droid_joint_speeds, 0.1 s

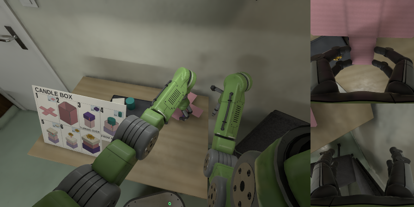R joints 31 1 32 89 39 -127 60, 488 -472 78, 24 -27 -93, 62 -70 36, 126, tips 18 -74 146, 18 75 147, -18 74 147, -18 -74 147. L joints -45 43 30 18 144 111 -130, 502 -221 51, 0 0 -100, -75 -66 0, 49, tips 18 33 134, 18 -32 134, -18 -32 134, -18 32 134. Torso joints 667. Base. Camera 105 -18 725, 58 -12 -80, -21 -98 0

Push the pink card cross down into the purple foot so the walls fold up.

[0.00, -0.01, 0.01, 0.00, 0.00, -0.01, 0.00, 0.00, 0.000, 0.000, 0.000, 0.000, 0.000, 0.000, 0.000, 0.000, 0.000, 0.000, 0.000, 0.000, 0.01, -0.11, 0.05, 0.04, 0.01, -0.02, 0.00, 0.73, 0.000, 0.000, 0.000, 0.000, 0.000, 0.000, 0.000, 0.000, 0.000, 0.000, 0.000, 0.000, -0.001, 0.000, 0.000, 0.00]
